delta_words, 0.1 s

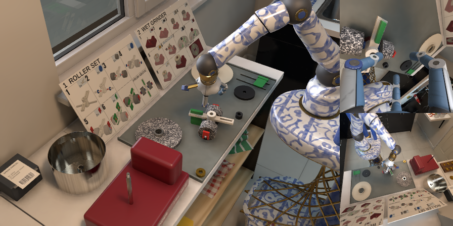R 166 950 1145, 14 89 44, 32 -46 83, 68, tips 0 -42 147, 36 20 147, -36 21 147. Base. Camera 1961, 1 67 74, 100 -1 0

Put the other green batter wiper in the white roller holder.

R right 39 away 38 tipnear 9 cw 2 tipleft 4 open 1t500500500i501501500m499500500 B500500500
